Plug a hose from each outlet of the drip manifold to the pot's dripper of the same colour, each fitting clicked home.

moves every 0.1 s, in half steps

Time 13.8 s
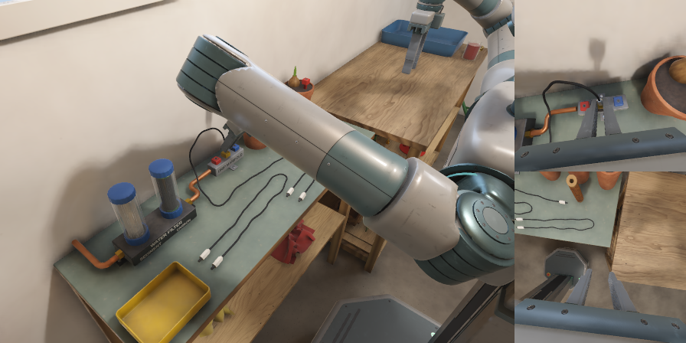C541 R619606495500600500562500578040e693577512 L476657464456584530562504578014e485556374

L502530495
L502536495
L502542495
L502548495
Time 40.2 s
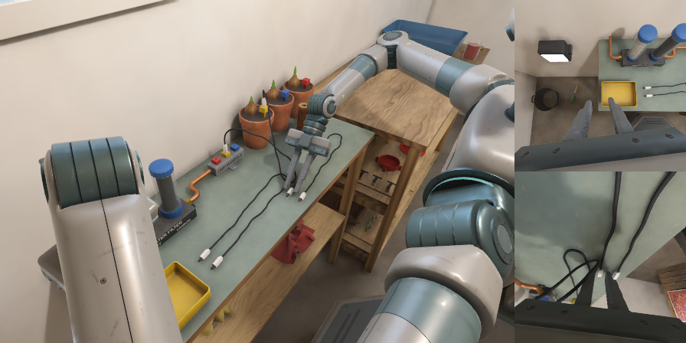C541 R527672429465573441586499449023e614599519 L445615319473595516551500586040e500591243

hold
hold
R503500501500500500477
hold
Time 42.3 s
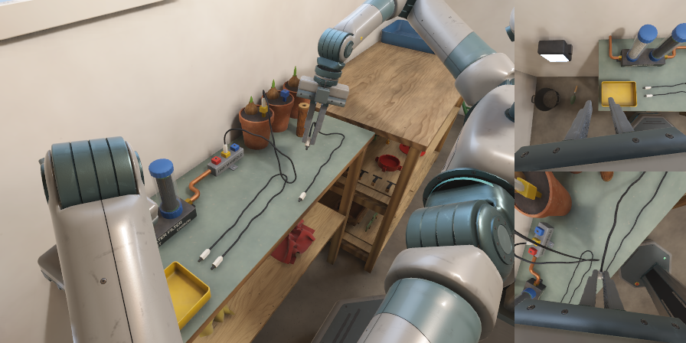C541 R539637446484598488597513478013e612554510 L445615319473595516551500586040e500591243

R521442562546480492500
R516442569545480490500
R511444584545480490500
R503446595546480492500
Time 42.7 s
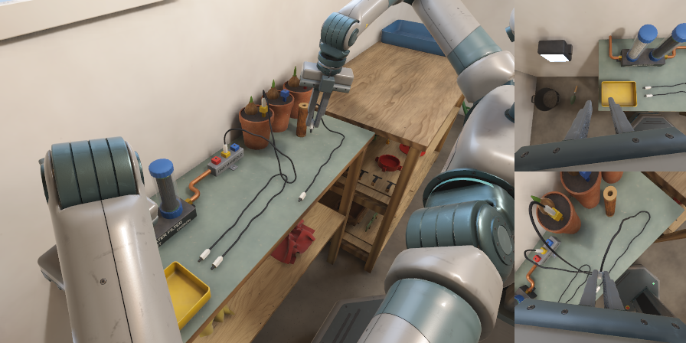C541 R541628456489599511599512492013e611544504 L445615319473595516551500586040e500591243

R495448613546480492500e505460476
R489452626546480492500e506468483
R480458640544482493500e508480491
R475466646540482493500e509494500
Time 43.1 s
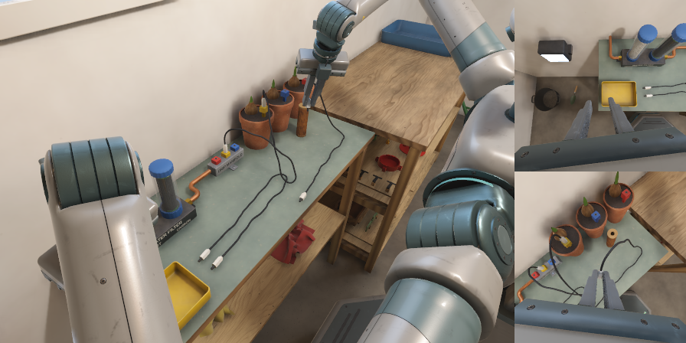C541 R540621475491594533600508506013e613538502 L445615319473595516551500586040e500591243

R468474649535484494500e508506507
R463480650532486496500e506514510
R460488649528488496500e501520513
R460492645524490498500e499524514
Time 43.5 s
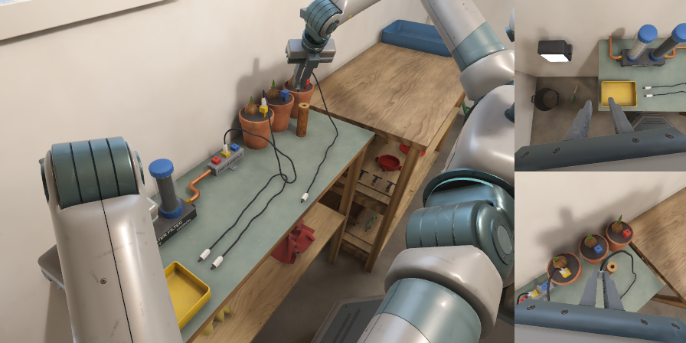C541 R534617498490587548599503515013e615540503 L445615319473595516551500586040e500591243

R463496629520492498500e496524514
R468498606516494500500e494520510
R479498569
hold
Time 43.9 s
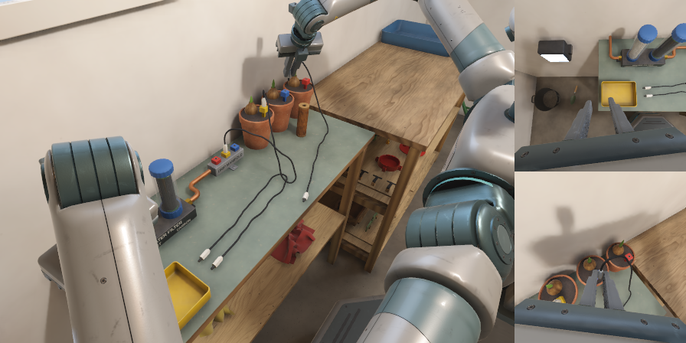C541 R529617515490583555598500518013e614543505 L445615319473595516551500586040e500591243

R499498514
hold
hold
R503500501
hold
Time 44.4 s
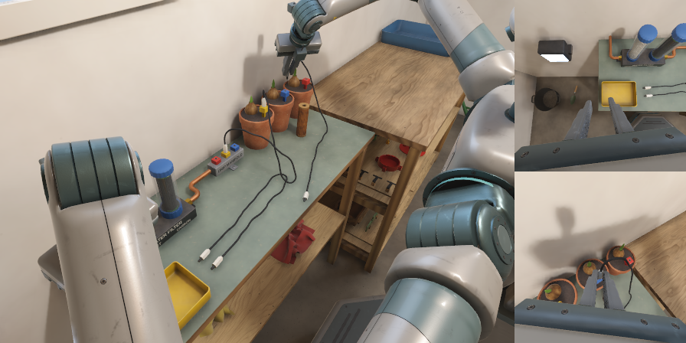C541 R528617518489582556598500519013e615543505 L445615319473595516551500586040e500591243

R503500501503500501500
R500508500511498503500
R501520502523498503500
R499536503531498506500
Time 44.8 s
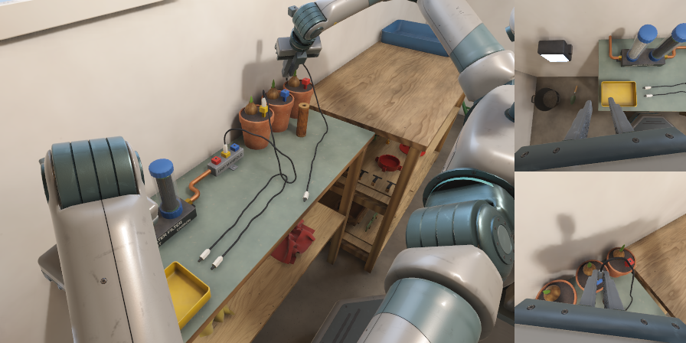C541 R527619518488578562598500520013e614543505 L445615319473595516551500586040e500591243

R499546503533500506500
R499548503526500506500
R501544502
R501534502
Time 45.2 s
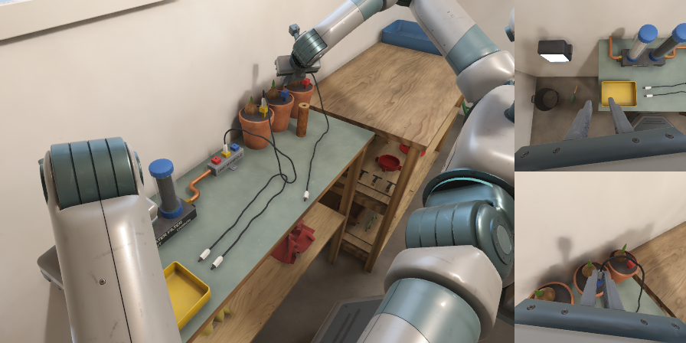C541 R527626519486568572598500520013e607546504 L445615319473595516551500586040e500591243

R503528501
R504526500
R503524501
R503524501
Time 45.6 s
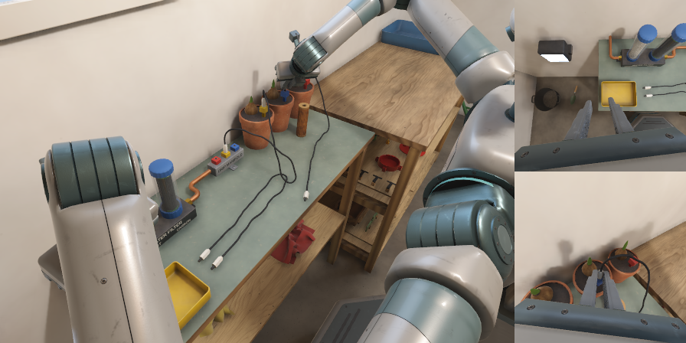C541 R527629519486567573598500520013e606548505 L445615319473595516551500586040e500591243

R503532501
R503538501 L501498502
R502542499
R503550501
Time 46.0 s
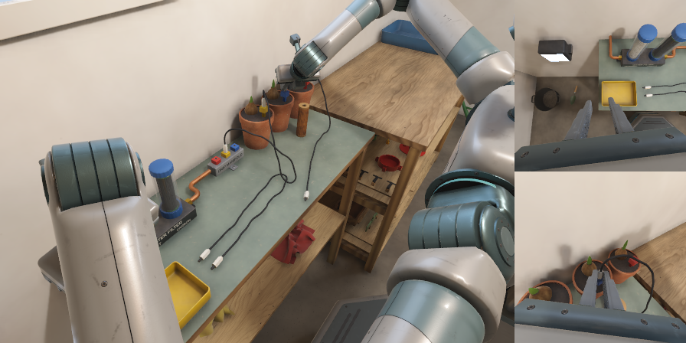C541 R527631519485565575598500519013e604549505 L445615319473595516551500586040e500591243

R503556501
R503552501
R503546501
R503532501
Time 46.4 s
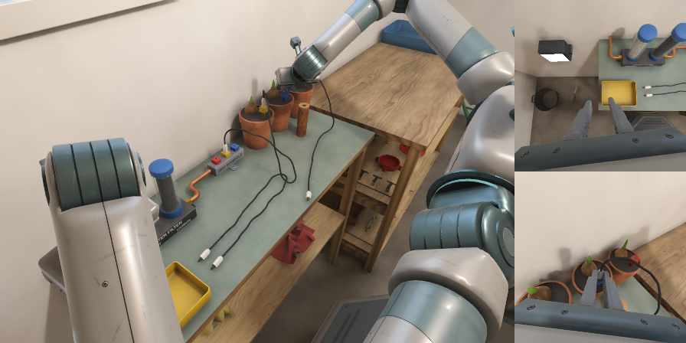C541 R527632519485563576598501519013e603551505 L445615319473595516551500586040e499591244

R503514501
R503504501e512490500
R502496499
R502494499
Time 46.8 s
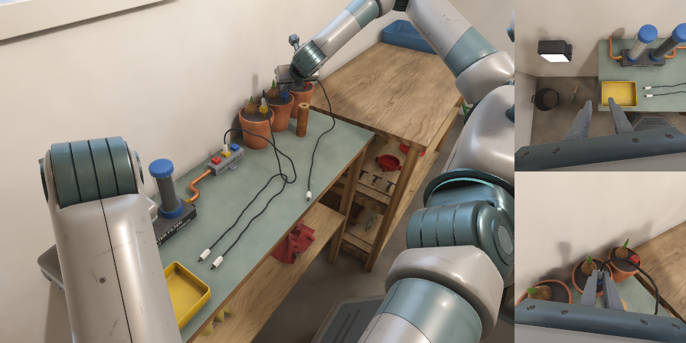C541 R527632519486567573598499519013e605549505 L445615319473595516551500586040e499591243

hold
hold
hold
R503494498500498500515
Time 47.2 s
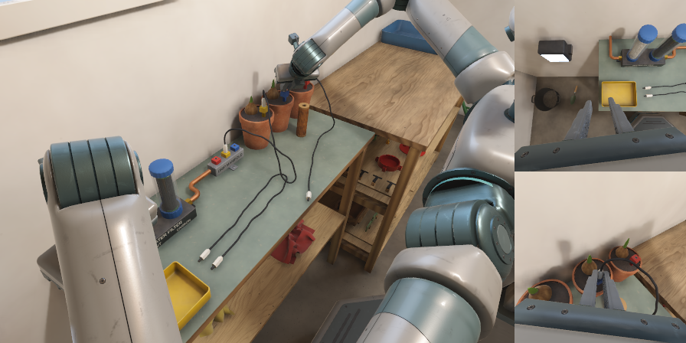C541 R527632519486568572598499519016e605549505 L445615319473595516551500586040e500591243

hold
hold
hold
R506488490
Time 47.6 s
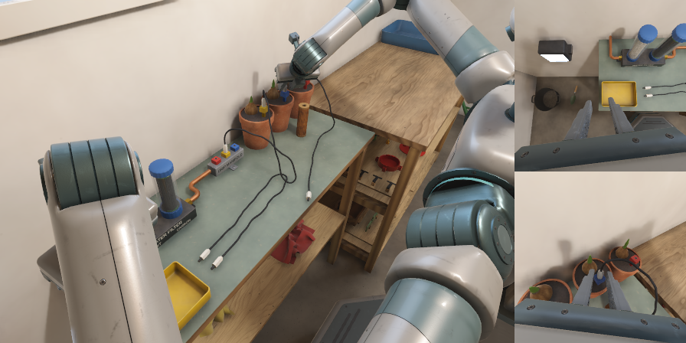C541 R527631518486568572598499520028e606548505 L445615319473595516551500586040e500591243

R509468467
R518446435497502502503
R529436401489502501500
R540450381478506501504
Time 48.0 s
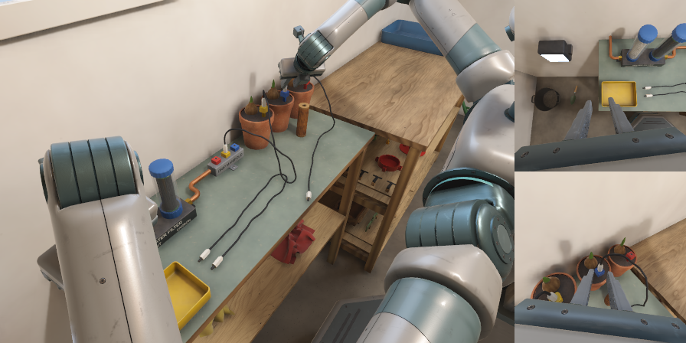C541 R529625511486569571598500520031e606544502 L445615319473595516551500586040e500591243

R550478373465508499500
R553508375456510500500e516490500
R554528380449510499500e520504511
R550538386447510500504
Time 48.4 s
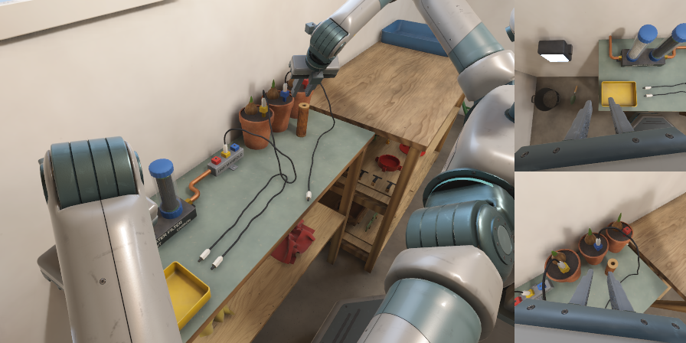C541 R537624489488584553599505514038e609540501 L445615319473595516551500586040e500591243

R542542391446512498500
R532546399446512498500
R524550404444512499500
R519552409445512501500
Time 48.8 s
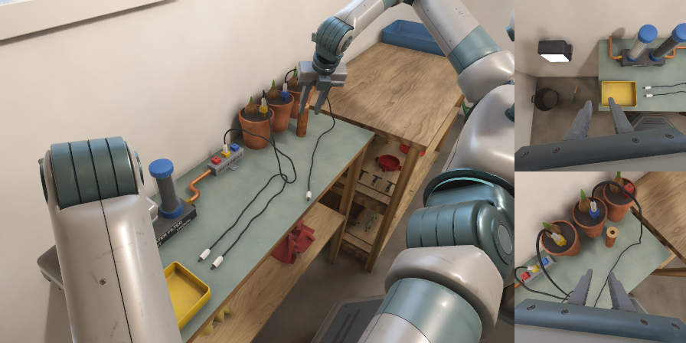C541 R542631473491596528600507506038e611545505 L445615319473595516551500586040e500591243

R514550411445512501500
R512550415445510501500e512564533
R507550415445510501500e512566533
R505550419445510501503
